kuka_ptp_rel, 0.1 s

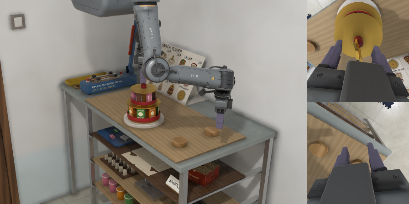R joints -7 13 24 86 -72 -75 96, 332 -398 157, 0 0 -100, -74 -68 0, 45. L joints 65 21 -114 114 -68 -34 -35, 248 79 245, 0 0 -100, 59 81 0, 70. Torso joints 786. Base. Camera -851 -1588 935, 53 76 -38, 82 -57 1

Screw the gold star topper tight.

L: PTP_REL {A1 -1.49, A2 0.51, A3 1.62, A4 0.05, A5 -1.30, A6 -1.16, A7 12.00}
